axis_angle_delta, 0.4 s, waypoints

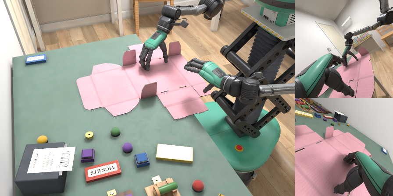R 514 -64 818, 0 21 -98, 96 27 5, 90, tips 14 -6 124, 21 98 125, 4 100 125, -12 99 122, -28 99 105. L 431 143 872, 21 -62 -75, -25 71 -66, 95, tips 15 8 124, 21 -101 126, 4 -103 125, -12 -103 122, -28 -102 104. Base. Camera 886 799 1482, -26 -69 -68, -93 36 0

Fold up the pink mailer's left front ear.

right position: -0.2 0.1 -1.5; rotation: 0.59 0.69 0.42 0.4; gripper: 7.5; thumb: 0.2 1.2 0.2; index: 0.0 0.0 0.0; middle: 0.0 -0.4 0.1; ring: 0.0 0.0 0.0
left position: -2.8 2.4 -5.3; rotation: -0.96 -0.28 -0.07 4.7; gripper: 9.5; thumb: 0.0 -0.1 0.1; index: 0.0 -0.1 0.0; middle: 0.0 0.0 0.0; ring: 0.0 0.0 0.0; little: 0.0 0.0 0.0
